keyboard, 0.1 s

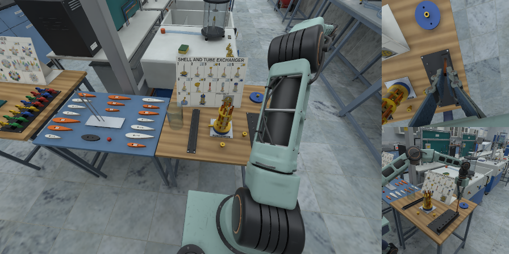R 465 500 575, 0 100 0, 99 0 -11, 8. Base. Camera 705, 0 81 59, 100 0 0

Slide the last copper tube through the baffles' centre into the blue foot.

> a6 r24 s1 x8
